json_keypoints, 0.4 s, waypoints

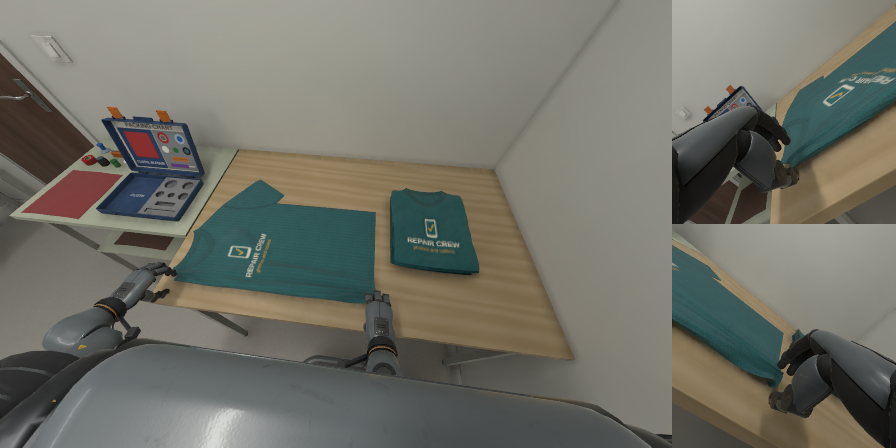R 304 -68 855, 40 0 -92, 92 -1 40, 36, tips 17 20 123, 26 73 125, 6 73 124, -15 73 121. L 311 554 856, 40 0 -92, -92 0 -40, 36, tips 17 -21 124, 26 -73 125, 6 -73 125, -15 -73 121. Base. Head 7 54. Camera 122 9 1520, 58 7 -81, 12 -99 0
{"right": {"points": [256.4, -68.1, 965.4, 278.2, -67.9, 844.1, 329.8, -68.2, 866.4], "thumb": [17.0, 20.3, 123.3], "index": [25.9, 73.0, 124.5], "middle": [5.6, 73.1, 124.1], "ring": [-14.9, 73.0, 121.0]}, "left": {"points": [263.5, 553.5, 966.0, 285.5, 554.1, 844.8, 337.0, 554.0, 867.1], "thumb": [16.8, -20.6, 123.6], "index": [25.9, -73.1, 124.6], "middle": [5.6, -73.4, 124.6], "ring": [-14.9, -72.9, 120.8]}, "base": [0.0, 0.0, 0.000], "head": [0.122, 0.950]}

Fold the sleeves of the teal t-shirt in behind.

{"right": {"points": [255.0, -67.8, 971.9, 276.1, -67.8, 850.4, 328.1, -68.2, 872.6], "thumb": [17.1, 18.7, 123.3], "index": [25.7, 74.5, 124.5], "middle": [5.6, 74.7, 124.1], "ring": [-15.2, 74.6, 121.0]}, "left": {"points": [262.2, 553.7, 972.3, 283.3, 554.0, 850.8, 335.5, 553.9, 873.1], "thumb": [16.7, -20.0, 123.6], "index": [25.9, -74.6, 124.6], "middle": [5.6, -74.0, 124.4], "ring": [-14.9, -74.5, 120.8]}, "base": [0.1, 0.0, 0.001]}
